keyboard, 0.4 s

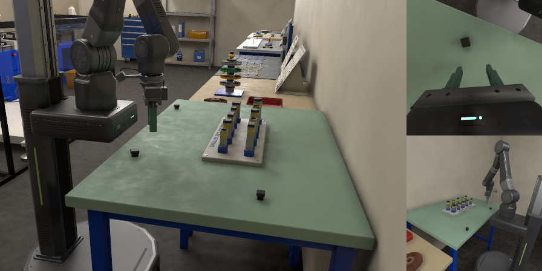R -142 339 1047, 0 100 1, -21 -1 98, 56. Base. Camera 431, 1 33 94, 100 -3 0

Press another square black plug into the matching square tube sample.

> a41 f38 s25 q5
